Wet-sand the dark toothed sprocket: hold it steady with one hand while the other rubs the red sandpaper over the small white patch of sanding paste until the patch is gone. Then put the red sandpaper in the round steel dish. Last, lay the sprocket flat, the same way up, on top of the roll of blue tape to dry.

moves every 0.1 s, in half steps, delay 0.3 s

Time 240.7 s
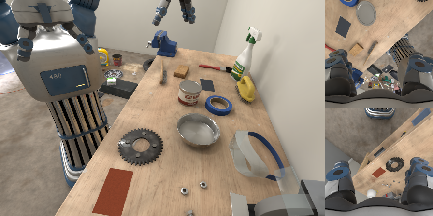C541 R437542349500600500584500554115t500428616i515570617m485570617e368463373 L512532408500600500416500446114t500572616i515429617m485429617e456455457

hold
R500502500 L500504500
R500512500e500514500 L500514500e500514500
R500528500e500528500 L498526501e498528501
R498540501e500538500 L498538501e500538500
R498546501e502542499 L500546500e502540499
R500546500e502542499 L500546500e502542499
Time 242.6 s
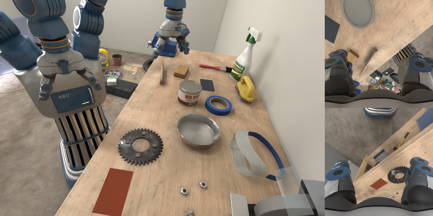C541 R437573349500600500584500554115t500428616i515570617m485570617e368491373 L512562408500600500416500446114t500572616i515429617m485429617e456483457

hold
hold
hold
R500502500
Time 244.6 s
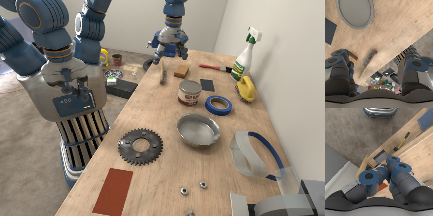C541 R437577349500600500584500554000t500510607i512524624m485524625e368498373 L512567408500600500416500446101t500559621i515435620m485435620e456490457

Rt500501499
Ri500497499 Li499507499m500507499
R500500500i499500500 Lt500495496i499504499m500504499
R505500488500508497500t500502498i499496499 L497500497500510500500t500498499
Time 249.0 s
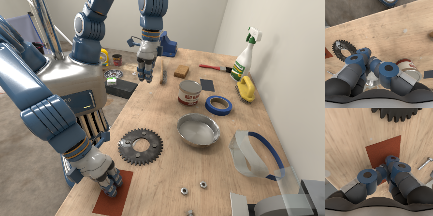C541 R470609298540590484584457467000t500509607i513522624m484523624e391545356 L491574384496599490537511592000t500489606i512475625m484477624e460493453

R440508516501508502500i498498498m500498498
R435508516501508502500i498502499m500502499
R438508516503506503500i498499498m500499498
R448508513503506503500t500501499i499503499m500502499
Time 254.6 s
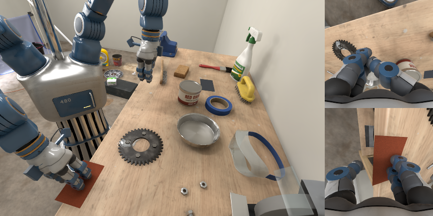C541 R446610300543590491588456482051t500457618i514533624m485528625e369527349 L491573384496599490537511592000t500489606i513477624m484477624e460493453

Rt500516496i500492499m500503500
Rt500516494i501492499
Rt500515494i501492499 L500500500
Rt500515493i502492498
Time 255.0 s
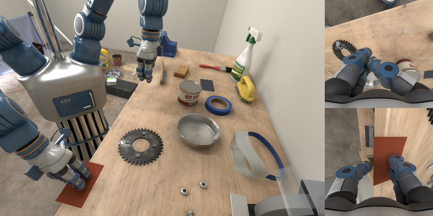C541 R446610300543590491588457482031t500477616i515528625m485533625e369527349 L491574384496599490537511592000t500489606i513477624m484477624e460493453

Rt500514492i502490498
Rt500513491
hold
L505504488497498500500
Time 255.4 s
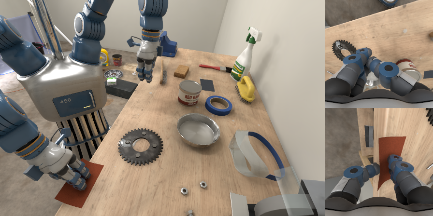C541 R446610300543590491588456482016t500492610i515527625m485534625e369527349 L491574384496599490537511592000t500489606i513477624m484477624e460493453

L513512468491496502500
L523524444484494506500
Ri502492498 L535534421477492507500
R498496501501498507500 L538542405472490508500
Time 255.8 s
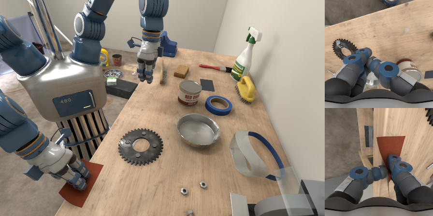C541 R446610300543590491588456482004t500504602i515525625m485534625e369527349 L492574383496599489537511592000t500489606i513477624m484477624e460494453

R498476501502498509500 L537546401469488510500
R500454503502500509500i501494498 L530546409474488509500
R501438504501500510500 L519544424483492504500
R505440522 L504544434490496501500
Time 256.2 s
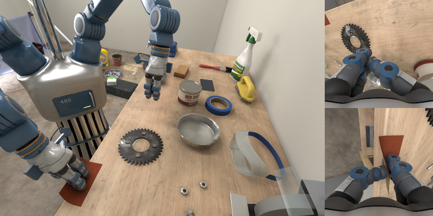C541 R446609300541591492589459482000t500505602i517520624m485534625e369527349 L499582364491595471529530591000t500489605i513477624m484477624e468502445

R512452542500498503500 L494550440
R520474570500496500500 L491546452
R527496595499496496500 L492534465
R528506602499496493500 L495518481
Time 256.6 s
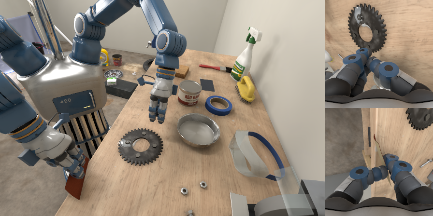C541 R447597304536593493591463482000t500505602i517516622m485535625e371521353 L503593347489591460523541588000t500489605i513477624m484477624e474515434

R526508596501496492500
R519512573499496493500
R513516544
R507512520
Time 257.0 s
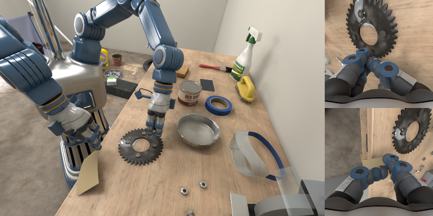C541 R452596321539592493591461485000t500505601i517516622m485535625e371511360 L501599341490591460523541588000t500489605i513477624m484477624e474522427

hold
hold
hold
hold
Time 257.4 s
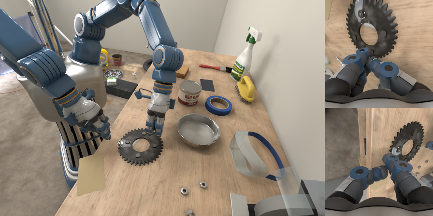C541 R455599332542591493590458486000t500505601i517516622m485535625e373509364 L501599341490591460523541588000t500489605i513477624m484477624e474522427

Rt500503502i495508502m500494500
Rt500506504
Rt500506503
Rm500493499
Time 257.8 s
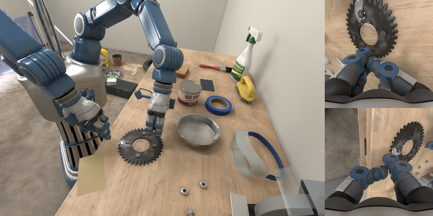C541 R455598332542591494590458486000t500505601i517516622m485535625e373509364 L501599341490591460523541588000t500489605i513477624m484477624e474522427

Rm500493499
Rt500500501
Rt500498502
Rt500501500
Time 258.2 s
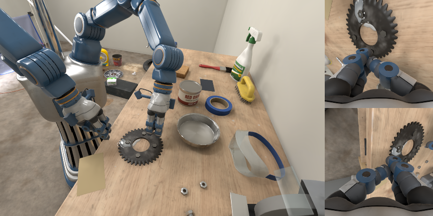C541 R455598332542591494590458486000t500510605i513523624m485528625e373509364 L501599341490591460523541588000t500489605i513477624m484477624e474522427

hold
R499500496500498500500
R496500477500488500500
R494502455500478500500
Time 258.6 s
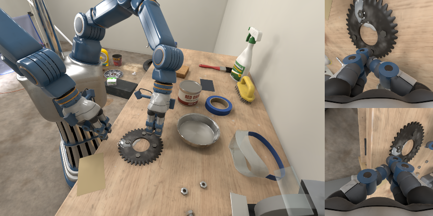C541 R455598332542591494590458486000t500510606i512524624m485524624e373509364 L501599341490591460523541588000t500489605i513477624m484477624e474522427

R489502434500470500500
R488502421500464500500
R489502415500462500500
R490502422500464500500
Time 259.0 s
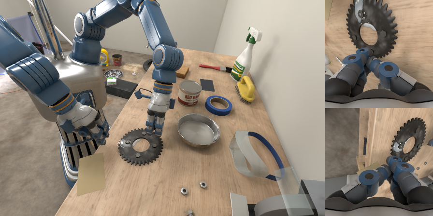C541 R455599327542591497591458494000t500511606i512524624m485524624e371513359 L501599341490591460523541588000t500489605i513477624m484477624e474522427

R491500440500472500500
R493500461499482498500
R496500483499492498500
R499498496500498500500
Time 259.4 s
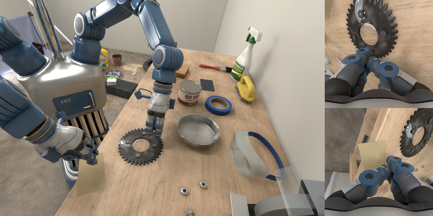C541 R452599309541591509589458519000t500511606i512524624m485524624e370529349 L501599341490591460523541588000t500489605i513477624m484477624e474521427

hold
hold
hold
hold
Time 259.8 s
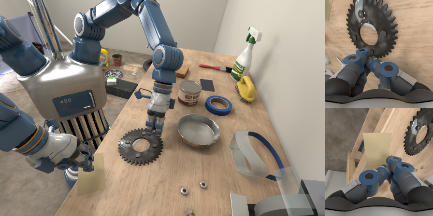C541 R451599304540591513587458527000t500511606i512524624m485524624e372535347 L501599341490591460523541588000t500489605i513477624m484477624e474522427

R498498501
hold
hold
Rt500498502
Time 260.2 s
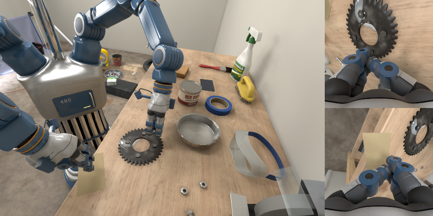C541 R452599304540591513587458527000t500511606i512524624m485524624e373535347 L501599341490591460523541588000t500489605i513477624m484477624e474522427

Rt500493505
Rt500493505
Rt500493505
Rt500492504
